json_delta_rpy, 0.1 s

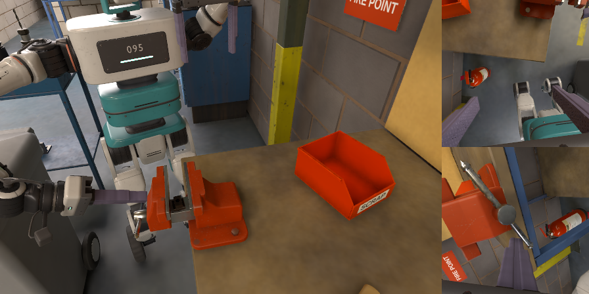R 512 -116 46, 5 91 -41, -51 -33 -79, 0. L 337 160 298, 0 0 -100, 0 -100 0, 128. Camera 1018 -132 536, -73 34 -60, 44 90 -4

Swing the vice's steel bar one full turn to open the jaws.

{"right": {"position": {"x": -3.2, "y": -9.0, "z": 6.6}}, "left": {"position": {"x": 6.9, "y": -5.9, "z": -4.0}, "rotation": {"roll": -0.3, "pitch": -0.4, "yaw": 2.5}, "grip": 0.69}}
